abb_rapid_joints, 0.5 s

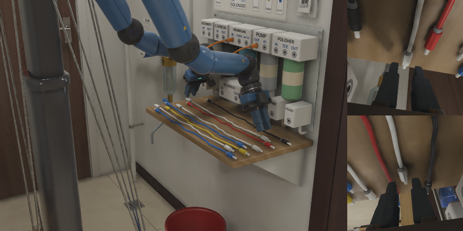R joints -13 23 54 -29 -85 108, 542 -218 46, 0 -50 -87, 100 -1 0, 22. L joints -8 22 55 -30 -83 102, 548 263 46, 0 50 -87, -100 1 0, 22. Torso joints 805. Base. Camera -398 -1253 590, 46 82 -34, 87 -50 -2
T_ROB_R: MoveAbsJ [-13.3,22.6,54.2,-29.2,-85.1,108.4], vmax, fine, tool0;
T_ROB_R: g_MoveTo 21.8;
T_ROB_L: MoveAbsJ [-7.7,22.0,55.3,-29.8,-82.5,102.4], vmax, fine, tool0;
T_ROB_L: g_MoveTo 22.0;
Set_torso [804.9];
Set_base [0.0,0.0,0.0];

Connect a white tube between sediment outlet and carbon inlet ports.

T_ROB_R: MoveAbsJ [-13.2,25.7,44.0,-29.7,-78.9,112.2], vmax, fine, tool0;
T_ROB_L: MoveAbsJ [-7.8,24.3,46.3,-30.4,-76.7,105.8], vmax, fine, tool0;
Set_base [-0.1,0.1,0.0];
